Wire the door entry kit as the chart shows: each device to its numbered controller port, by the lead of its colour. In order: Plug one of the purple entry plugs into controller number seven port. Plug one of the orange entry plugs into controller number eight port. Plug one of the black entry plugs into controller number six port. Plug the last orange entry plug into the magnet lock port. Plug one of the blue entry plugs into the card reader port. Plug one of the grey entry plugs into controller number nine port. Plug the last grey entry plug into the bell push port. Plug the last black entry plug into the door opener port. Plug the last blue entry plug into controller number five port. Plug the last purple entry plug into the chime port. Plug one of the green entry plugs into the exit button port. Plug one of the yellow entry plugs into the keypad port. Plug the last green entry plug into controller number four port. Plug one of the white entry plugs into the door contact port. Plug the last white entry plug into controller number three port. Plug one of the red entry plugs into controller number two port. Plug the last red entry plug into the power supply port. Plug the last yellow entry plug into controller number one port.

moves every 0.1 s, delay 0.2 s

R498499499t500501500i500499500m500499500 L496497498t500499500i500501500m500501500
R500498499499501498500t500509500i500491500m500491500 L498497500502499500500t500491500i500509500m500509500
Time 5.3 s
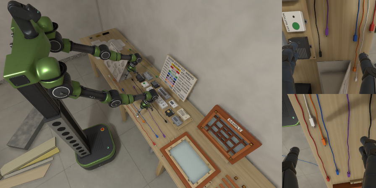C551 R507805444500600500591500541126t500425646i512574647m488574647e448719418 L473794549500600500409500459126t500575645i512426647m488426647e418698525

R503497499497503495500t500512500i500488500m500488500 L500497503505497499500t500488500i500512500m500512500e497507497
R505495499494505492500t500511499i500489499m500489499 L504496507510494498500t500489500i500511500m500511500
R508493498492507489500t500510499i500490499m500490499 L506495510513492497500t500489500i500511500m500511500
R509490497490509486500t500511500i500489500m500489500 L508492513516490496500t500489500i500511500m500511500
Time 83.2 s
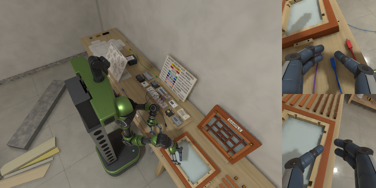C551 R569795333541564435436470429021t500480646i512519646m488519646e474810381 L535819396541565436409529472022t500520645i512481646m488481647e449801463

L494529508
L495526505
L497521503
L498513501
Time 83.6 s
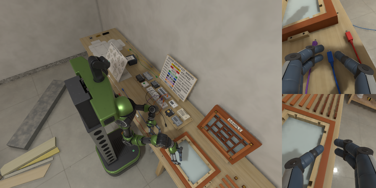C551 R569795333541564435436470429021t500480646i512519646m488519646e474810381 L533828398542564436409530471022t500520645i512481646m488481647e445803465

hold
hold
hold
Lt500502501
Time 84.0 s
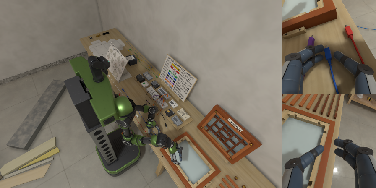C551 R569795333541564435436470429021t500480646i512519646m488519646e474810381 L533831398542564435409530471020t500518645i512481646m488481647e444804465

Lt500503501
Lt500497501i500504500m500505500
hold
Lt500497501i500505500m500505500
Lt500496501i500505500m500505500
Lt500496500i500505500m500505500
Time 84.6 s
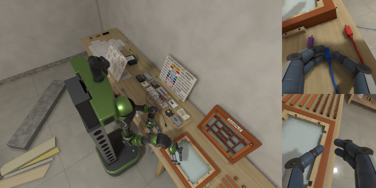C551 R569795333541564435436470429021t500480646i512519646m488519646e474810381 L533831398542564435409530471013t500515645i512485646m488485647e444804465

Lt500496500i500505500m500505500
Lt500501500i500505500m500501500
Li500505500
Li500505500
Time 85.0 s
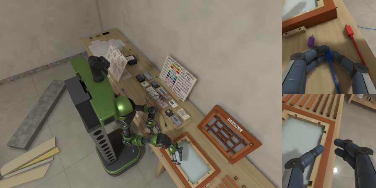C551 R569795333541564435436470429021t500480646i512519646m488519646e474810381 L533831398542564436409530471006t500512646i512491647m488488647e444804465

Lt500494498i500503498m500505498
Lt500485493i500509495m500513495
Lt500476487i500515491m500520491
R498502500 Lt500477487i500515492m500523489
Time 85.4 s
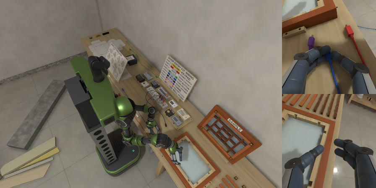C551 R569795333541564435436470429021t500480646i512519646m488519646e474810381 L533831398542564436409531471001t500510644i512497645m488488647e444804465

R498507500 Lt500479489i500511494m500524489
R498509500 L498496503500499499500t500481489i500509495
R499507501 L497487506499499496500m500525488
L496476510498499491500t500481490
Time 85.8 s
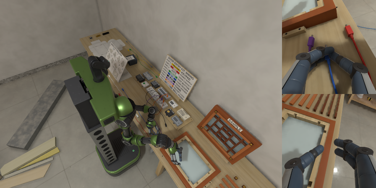C551 R569797333541564435436470429021t500480646i512519646m488519646e472810382 L533831399542564436409531471000t500507643i512502642m488487647e444804465

R498500501 L495468515499499487500t500486494i500505498m500521491
L494464520500498483500t500492497i500501500m500517493
L494463526502498480500t500495499i500498501m500515494
L495463530504498478500t500494498i500499500
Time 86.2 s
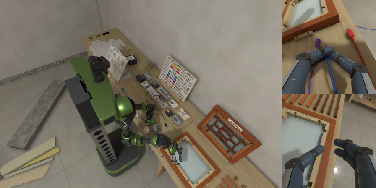C551 R569798333541564435436470429021t500480646i512519646m488519646e471810382 L532822403551557436415542469000t500508643i512501643m488487647e438806468

L495465533506498478500m500514494
L495468536508497478500t500491496i500501499m500515494
L494470538510497478500
L494473539512497479500t500489495i500503499m500517493
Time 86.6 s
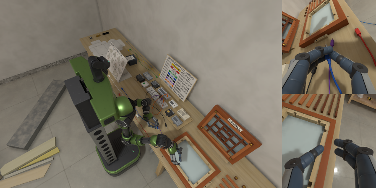C551 R569798333541564435436470429021t500480646i512519646m488519646e471810382 L531810414566546440429563470000t500509644i512500643m488487647e430808471

L494475540513497480500t500486493i500505497m500519491
L494478541514496481500t500484492i500507496m500521490
L493480542515496482500t500482490i500508495m500523488
L492482542517496483500t500480489i500509495m500525487
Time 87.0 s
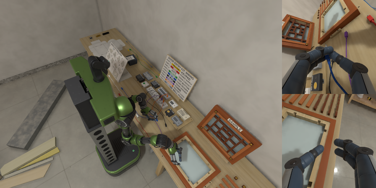C551 R569798333541564435436470429021t500480646i512519646m488519646e472810382 L530802427577537449447582479000t500508644i512501642m488487647e422809474

L492484542518496484500t500481490
L491486543519496486500m500526487
L491488543520496487500
L491489543521496489500
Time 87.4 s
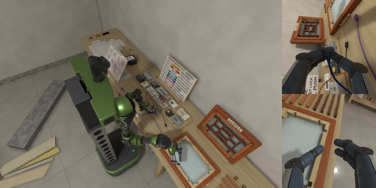C551 R569798333541564435436470429021t500480646i512519646m488519646e472810382 L528796442586531459464593494000t500508643i512502641m488487647e415810475

L491490543522496490500
L491491543523496492500
L491493543523496494500
L491494542523496495500
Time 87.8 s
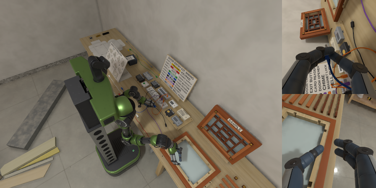C551 R569798333541564435436470429021t500480646i512519646m488519646e472810382 L525793457591529470475595517000t500508643i512502641m488487647e409810476

L491494542524496496500
L491495542524496498500
L492495543524495499500
L493496543524495501500t500482491m500527486
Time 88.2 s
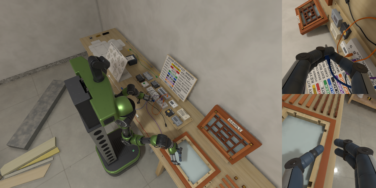C551 R569798333541564435436470429021t500480646i512519646m488519646e472810382 L523791471593531481479588542000t500508643i512502641m488487647e405809476

L493497543524495502500
L494497543523495503500
L495498543523494504500
L496498544523494506500
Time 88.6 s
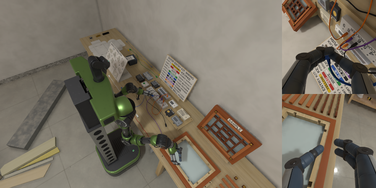C551 R569798333541564435436470429021t500480646i512519646m488519646e472810382 L521790486593536495475574563000t500508643i512503641m488487647e405809475

L497499544522494507500
L498499545522493509500
L500499545521493510500
L503500546520493511500
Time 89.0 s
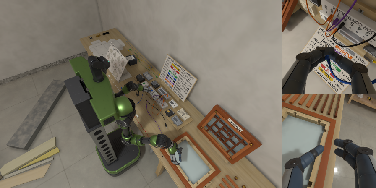C551 R569798333541564435436470429021t500480646i512519646m488519646e472810382 L520790501590542511465553577000t500508643i512503641m488487647e408809475

L506500546519492512500
L509501547519492513500
L514502547518492515500
L518504546516492516500
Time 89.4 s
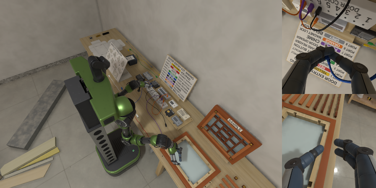C551 R569798333541564435436470429021t500480646i512519646m488519646e472810382 L522790517582550529453529584000t500508643i512503641m488487647e416810476

L522507544514493518500
L524512540512494519500t500479487m500523489
L526518535510495521500
L525525529508496521500
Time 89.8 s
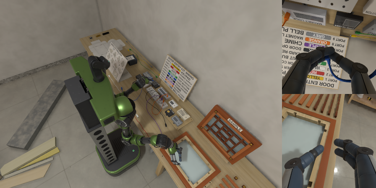C551 R569798333541564435436470429021t500480646i512519646m488519646e471810382 L529793533568559544443504582000t500508643i512503641m488487647e430808479

L522531523505498520500
L516535516502499518500
L511536511500499515500
L507535506499499512500
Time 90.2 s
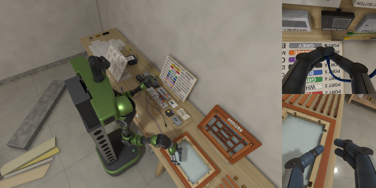C551 R569798333541564435436470429021t500480646i512519646m488519646e471810382 L536803542551569550442484580000t500507642i512502641m488486647e442805482

L504531503498499509500t500485492i500505498m500520491
L502523501498500507500t500488495i500502500m500517493
L500513500t500493498i500498501m500513495
hold
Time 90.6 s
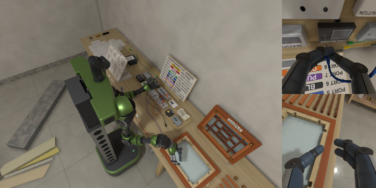C551 R569798333541564435436470429021t500480646i512519646m488519646e471810382 L538814543542576550444479580000t500507643i512502642m488486647e445803483

hold
hold
L499502501501500498500
L500505502501500497500
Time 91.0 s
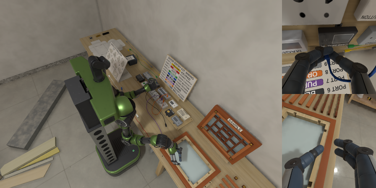C551 R569798333541564435436470429021t500480646i512519646m488519646e471810382 L538816543541577549444478580000t500508644i512500643m488486647e446803483

L500508502
L500508501
L499508501
L499508501
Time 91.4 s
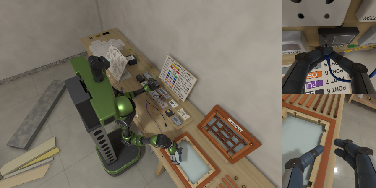C551 R569798333541564435436470429021t500480646i512519646m488519646e471810382 L539818544542576550444479580000t500508644i512500643m488486647e444804483

L499507501
L500507500
L500508500
L500509500t500489495i500503499m500515494
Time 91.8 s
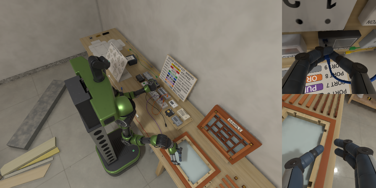C551 R569798333541564435436470429021t500480646i512519646m488519646e471810382 L539820544543575550444479580000t500508644i512500643m488486647e444804483

L500510501t500487493i500505498m500517493
L500510501t500485492i500506497m500519492
L499510501t500483491i500508496m500521491
L499511501t500481490i500509495m500524489
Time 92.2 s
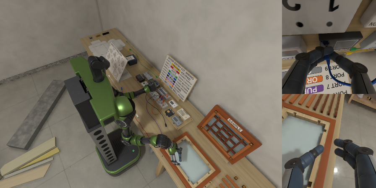C551 R569798333541564435436470429021t500480646i512519646m488519646e471810382 L539821544543575550444479580000t500507643i512501642m488486647e444804483

L499511501t500481489i500510495m500525488
L499511501t500480489i500509495m500524489
L500508501
L500509501
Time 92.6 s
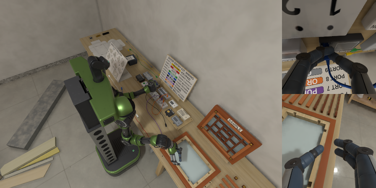C551 R569798333541564435436470429021t500480646i512519646m488519646e471810382 L539822544543575550444479580000t500506642i512502642m488486647e443804483

hold
L500508501
L499505501
L498501501
L498499500
L498497500
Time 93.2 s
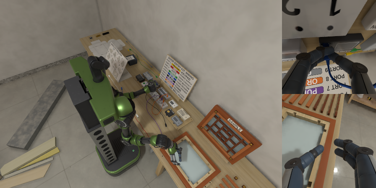C551 R569798333541564435436470429021t500480646i512519646m488519646e471810382 L539822544543575550444479580000t500506642i512502642m488486647e443804483

L498497500
L498497500
Lt500485493i500505498m500521491
Lt500491496i500501500m500516493
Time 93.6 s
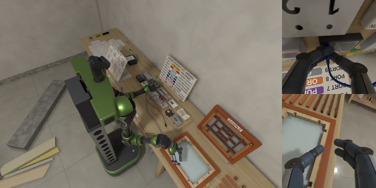C551 R569798333541564435436470429021t500480646i512519646m488519646e472810382 L539822544542576550444479580000t500506642i512502642m488486648e443804483

hold
Lt500488494i500503498m500518492
R499498505 Lt500494497i500502499m500509497
R500497515 Lt500500499i500501500m500501500
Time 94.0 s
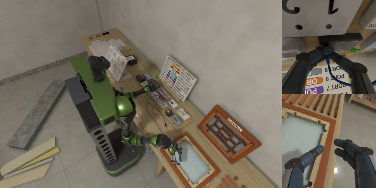C551 R569798333541564435436470429021t500480646i512519646m488519646e471810382 L539822544542576550444479580000t500507643i512501643m488485648e443804483

R501495527 Lt500502500i500499500m500499500
R502493539 L499500500t500503500i500497500m500498499
R503491549 Lt500503500i500495500m500497499
R504490558 Lt500508501i500486502m500494499
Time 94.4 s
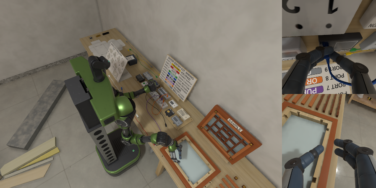C551 R569797340541564435436470430021t500480646i512519646m488519646e471810382 L539822544542576550444479580000t500509643i512501642m488483648e443804483

R504488564 L497495498t500508501i500485503
R504488566 L494486496t500507501i500486503m500499499
R504488567 L491475495499498498500t500504501i500490502m500502499
R504489567 L489465498498496494500i500495501
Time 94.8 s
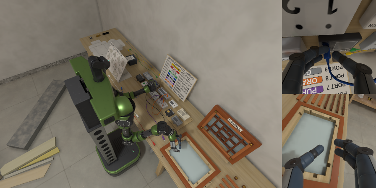C551 R571793361541564435436469430021t500480646i512519646m488519646e473810382 L538820543542576550444479580018t500517644i512486645m488478647e443804483

R504488567 L489460503497493489500t500502501i500498501
R504488567 L490460510496489485500i500499501m500501500
R504488567 L492463515495487483500
R504488567 L493468519494486481500
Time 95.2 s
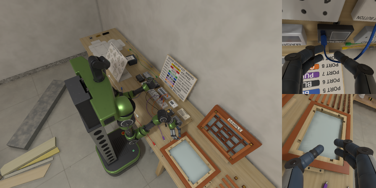C551 R573789383541564435436470430021t500480646i512519646m488519646e481809386 L535808544547572551437487576022t500520645i512481646m488480646e443804483

R504488567 L494472521494486481500
R504488567 L495475521494486481500
R504488567 L496478521494486481500
R504488567 L496480522494486480500
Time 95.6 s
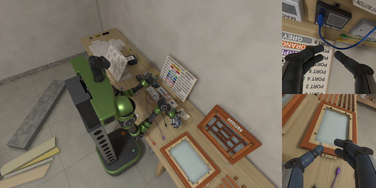C551 R575786406541564435436470430021t500480646i512519646m488519646e491807396 L534798551553565554425508565022t500520645i512481647m488481646e446803486

R504488567 L497482522495486480500
R504488566 L497483522494485481500
R504489564 L497484521494485481500
R504490559 L497484521494486481500
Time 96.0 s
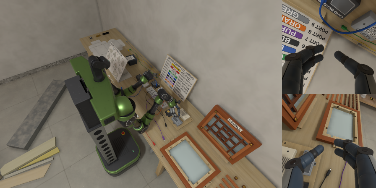C551 R577782428541564435436470430021t500480646i512519646m488519646e499801409 L533792558558556559419529551022t500520645i512481647m488481646e448802489

R503491553 L497486520495486480500
R503491546 L497486521495486480500
R502492539 L497486520494486480500
R502494532 L497486521494486481500
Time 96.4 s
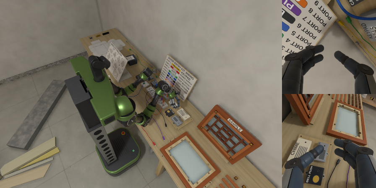C551 R578779447541564435436469430021t500480646i512519646m488519646e503795421 L533787566559547566421551535022t500520645i512481647m488481646e449801492

R501495523 L498487521494486481500
R500497512 L498488521494486481500
L498488521494486481500
L497488521494486481500
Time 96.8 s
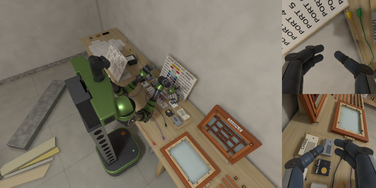C551 R579777456541564435436470430021t500480646i512519646m488519646e505791427 L532783573557539572430569518022t500520645i512481647m488481646e451799496

L498487521494486481500
L498487522495486480500
L498487522495486480500
L498487523494486480500
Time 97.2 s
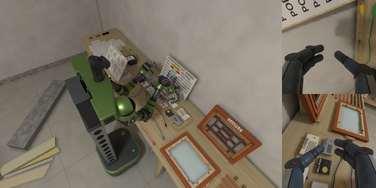C551 R579777457541564435436470429021t500480646i512519646m488519646e505791427 L531778581553532579446584502022t500520645i512481647m488481646e452797500

L498486524494486481500
L498485524494486481500
L497485525494486481500
L498484526494486480500
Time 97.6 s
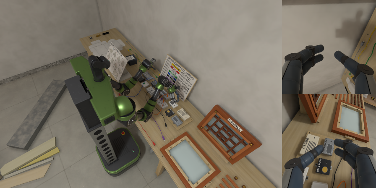C551 R579777457541564435436470429021t500480646i512519646m488519646e505791427 L531774589546526585467594489022t500520645i512481647m488481646e454795504

L498484527495486481500
L498484527495487482500
L498484525496489484500
L497484524496490486500
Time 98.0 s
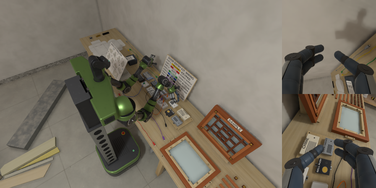C551 R579777457541564435436470429021t500480646i512519646m488519646e505791427 L530769599537523590491597479022t500520645i512481647m488481646e457791510

L498484522497492488500
L498485520497493490500
L498488514498495493500
L499493507
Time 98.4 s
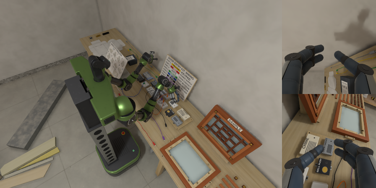C551 R579777457541564435436470429021t500480646i512519646m488519646e505791427 L530764607530522593508596475022t500520645i512481647m488481646e459787515

hold
L499498500
hold
hold
hold
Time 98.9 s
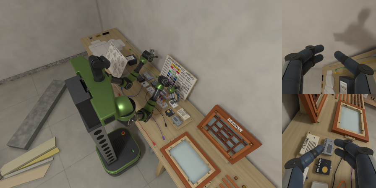C551 R579777457541564435436470429021t500480646i512519646m488519646e505791427 L529763609529522593512596474022t500520645i512481647m488481646e459786516

hold
R500500499 L500499498
R501500498 L500499497
hold
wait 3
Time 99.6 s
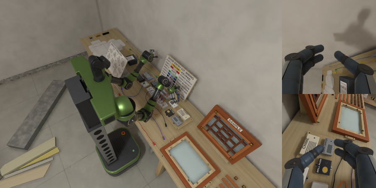C551 R579778457541564435436470429021t500480646i512519646m488519646e505791427 L529763609529522593512596474022t500520645i512481647m488481646e459786516

R499502499 L500501499
R499508499e500508500 L500507499e501507501
R499517499e500517500 L500516499e501516501
R499526498e500525499 L499525499e500524500
R500531499e499528498 L499530499e499528499
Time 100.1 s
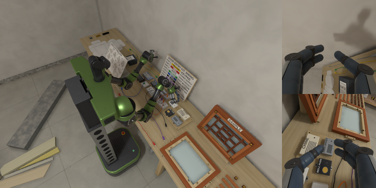C551 R579780457541564435436470429021t500480646i512519646m488519646e505794427 L530765609529522593512596474022t500520645i512481647m488481646e459788516

R500530499e499528499 L499529499e499528499
R500528499e500527499 L499528498e500527500
R499524499e501526500 L499524498e501525501
R499519499e502524503 L500519498e503523502
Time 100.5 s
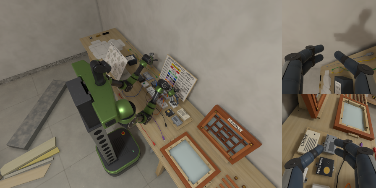C551 R579790457541564435436470429021t500480646i512519646m488519646e504803426 L529775609529522593512596474022t500520645i512481647m488481646e459798516

Re502516503 Le503515503
hold
hold
hold
